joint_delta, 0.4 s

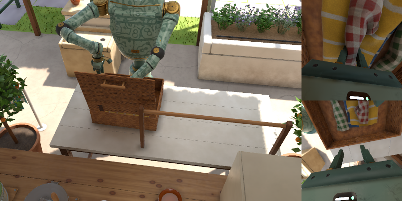R joints 78 45 -88 113 -134 104 125, 402 -185 246, 0 1 -100, 100 0 0, 52. L joints 62 -6 -98 36 97 -75 -21, 488 6 34, 0 -1 -100, -100 -1 0, 27. Torso joints 500. Base. Camera 1728 342 1474, -67 -10 -73, -14 99 0

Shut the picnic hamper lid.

L499497501494501500496511 B500500500
